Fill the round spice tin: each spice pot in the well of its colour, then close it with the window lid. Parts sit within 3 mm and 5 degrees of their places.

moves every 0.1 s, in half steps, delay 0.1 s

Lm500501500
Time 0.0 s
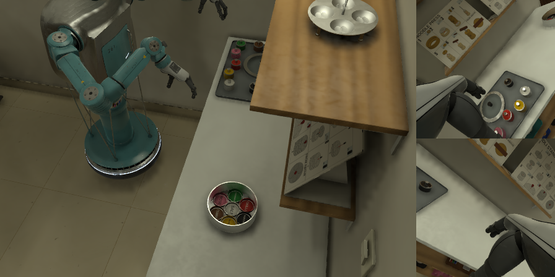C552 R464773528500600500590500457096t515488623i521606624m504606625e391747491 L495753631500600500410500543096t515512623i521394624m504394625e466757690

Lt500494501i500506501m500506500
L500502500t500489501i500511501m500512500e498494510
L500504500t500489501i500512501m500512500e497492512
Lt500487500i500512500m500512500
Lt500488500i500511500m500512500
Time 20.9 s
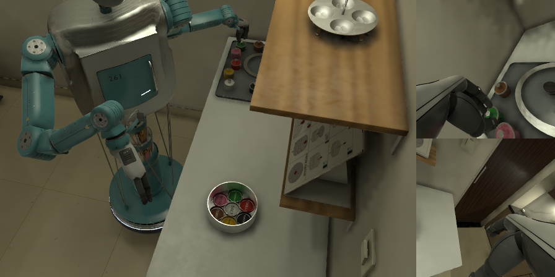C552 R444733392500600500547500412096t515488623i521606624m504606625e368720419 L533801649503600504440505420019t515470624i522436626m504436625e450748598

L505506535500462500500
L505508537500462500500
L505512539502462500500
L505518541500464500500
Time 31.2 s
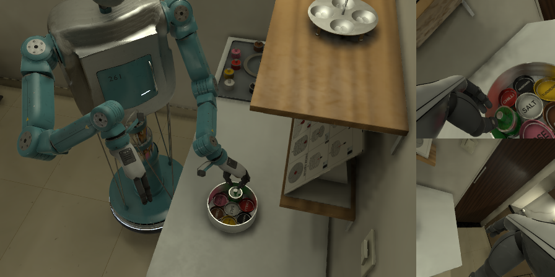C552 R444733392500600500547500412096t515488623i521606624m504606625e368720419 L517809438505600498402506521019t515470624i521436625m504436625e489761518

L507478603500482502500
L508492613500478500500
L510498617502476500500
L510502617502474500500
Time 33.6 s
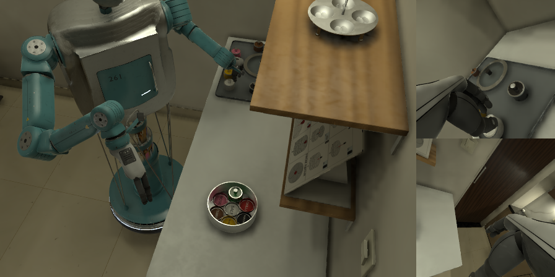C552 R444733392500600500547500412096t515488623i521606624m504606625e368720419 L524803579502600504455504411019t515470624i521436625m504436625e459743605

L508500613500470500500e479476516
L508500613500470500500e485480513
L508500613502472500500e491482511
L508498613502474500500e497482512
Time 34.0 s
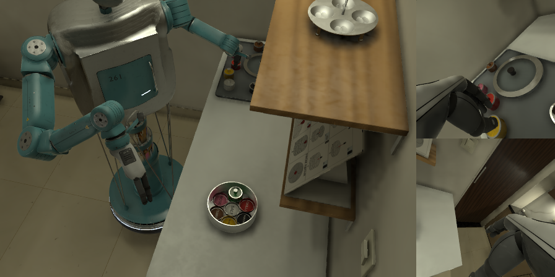C552 R444733392500600500547500412096t515488623i521606624m504606625e368721419 L525803606501600504479504402019t515470624i521436625m504436625e455738608

L508498613500476498500e503482512
L508500613500478498500e509484511
L508502613502478500500e512500501
L509508609502480500500e513522487
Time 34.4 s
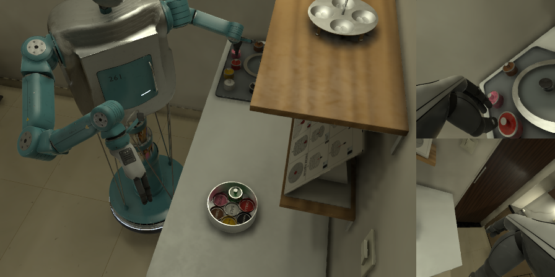C552 R444733392500600500547500412096t515488623i521606624m504606625e368721419 L526803627500600504494504400019t515470624i521436625m504436625e455734610

L507516599500484500500e518532481
L504526573e518532479
L502530544502498500500e514524483
L500520518
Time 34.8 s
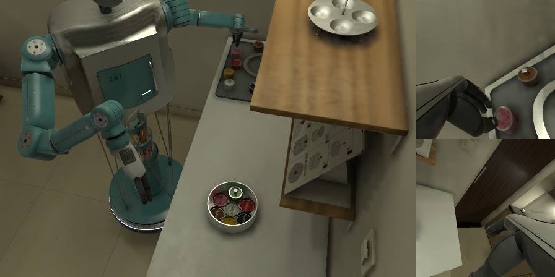C552 R444733392500600500547500412096t515488623i521606624m504606625e368721419 L527807649499600504506504400019t515470624i521436625m504436625e459739608

L502508504
hold
hold
hold
L500520498
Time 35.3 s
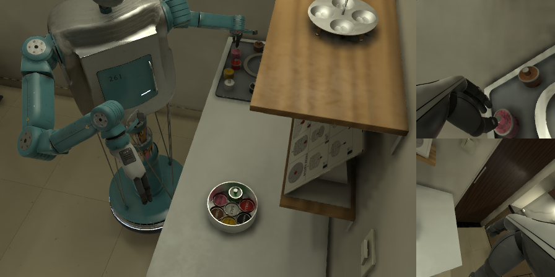C552 R444733392500600500547500412096t515488623i521606624m504606625e368720419 L527808650499600505506505400019t515470624i521436625m504436625e460741607

L500540498
L500544498
L500534500
L500520500
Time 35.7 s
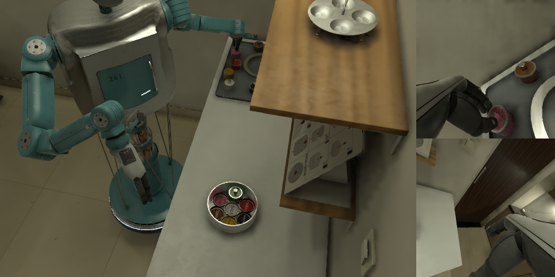C552 R444733392500600500547500412096t515488623i521606624m504606625e368720419 L527815650499600505506505400019t515470624i521436625m504436625e462743605

hold
hold
hold
Lt500495500i500505500m500504500
hold
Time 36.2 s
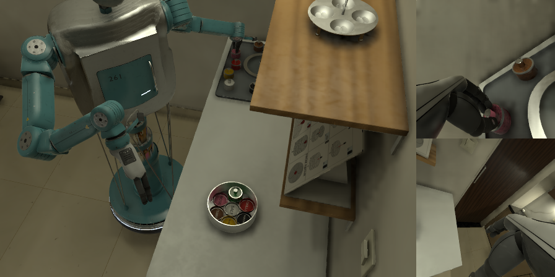C552 R444733392500600500547500412096t515488623i521606624m504606625e368720419 L527817650499600505506505400019t515470624i521436625m504436625e462744604

Li500505500m500505500
Lt500496500i500506500m500505500
Lt500501500i500501500m500505500
Lt500497499i500503499m500500499
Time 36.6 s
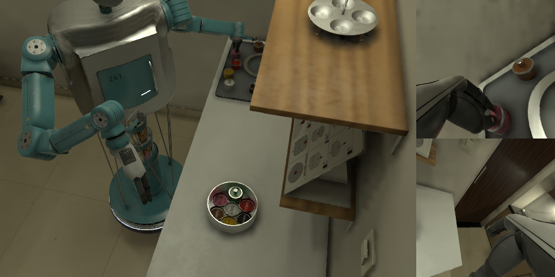C552 R444733392500600500547500412096t515488623i521606624m504606625e368720419 L527817650499600505506505400011t515466625i521441626m504441625e462744604

Lt501491497i500505498m500500499
Lt501487496i500507497m500501498
L500490500
L500470500t501491498i499506498m500503499
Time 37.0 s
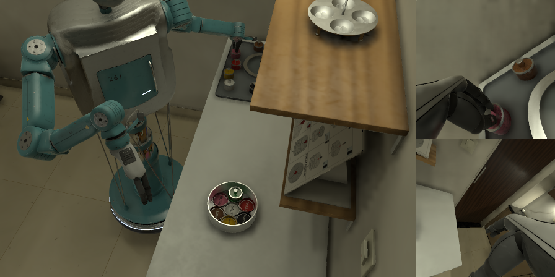C552 R444733392500600500547500412096t515488623i521606624m504606625e368720419 L527817650499600505506505400008t515465624i522442625m504441625e462744604

L500442496
L499418486500504500500
L499416460500510500500t501490497i499507498m500504499e466468521
L496434427500512500500t502489496i500508497m500504498e465480511
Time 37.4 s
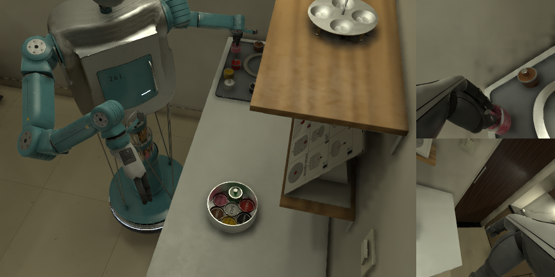C552 R444733392500600500547500412096t515488623i521606624m504606625e368720419 L527806648500600505504505400008t515465624i521442625m504441625e459741606

L494458403500514500500t502488496i500509497e470496499
L495480391500516500500m500504498e477508490
L496492387500518500500i499508497e485514487
L496500385498520502500
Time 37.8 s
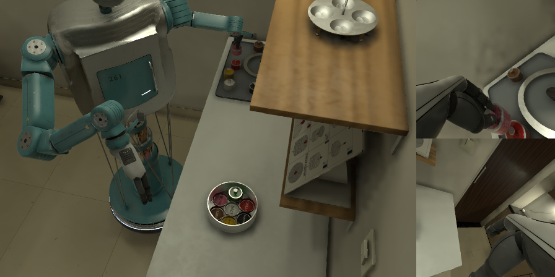C552 R444733392500600500547500412096t515488623i521606624m504606625e368720419 L527796627501600506492506400007t515464624i522443625m504441625e452739607

L494502385498520502500
L494500385498520500500
L494500385500522500500e509520485
L494500387500524502500e517520485
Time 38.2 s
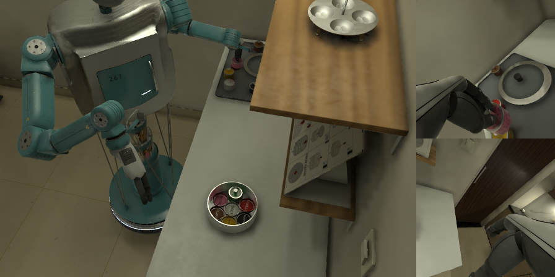C552 R444733392500600500547500412096t515488623i521606624m504606625e368720419 L526796603502600505478505403007t515464624i521443625m504441625e451744603

L494500387498524502500e521524484
L494500387498524500500e526528478
L492500387500526500500e532528475
L490500387500526500500e537530471
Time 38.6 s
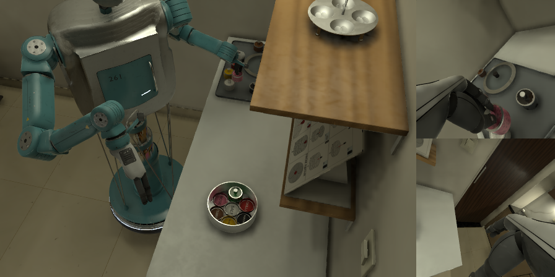C552 R444733392500600500547500412096t515488623i521606624m504606625e368721419 L525796582502600505463505407007t515464624i521443625m504441625e456749599

L490500387498526502500e541534465
L490502387498526502500e544534460
L488500387500526500500e525544440
L488500389500526500500e497554417
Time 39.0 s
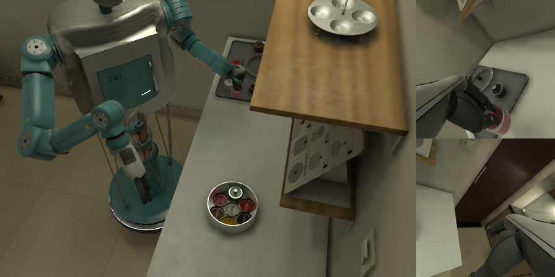C552 R444733392500600500547500412096t515488623i521606624m504606625e368721419 L524796555503600505444506417007t515464624i521443625m504441625e464755592

L486500388498526502500e484552408
L484500386498528502500e488542411
L484500388500528500500e495532417
L484502388500526500500e503526422
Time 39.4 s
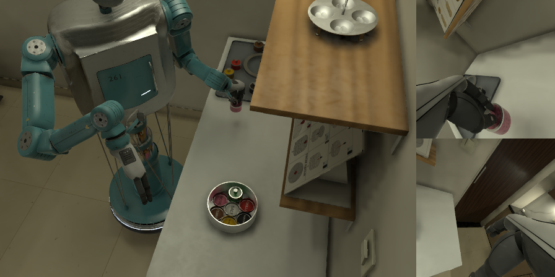C552 R444733392500600500547500412096t515488623i521606624m504606625e368720419 L521796534503600504431505428007t515464624i521443625m504441625e464766574

L482500388498526500500e509520424
L482500388498526500500e510514427
L480500388498526500500e512510427
L477500390500524502500e512506427
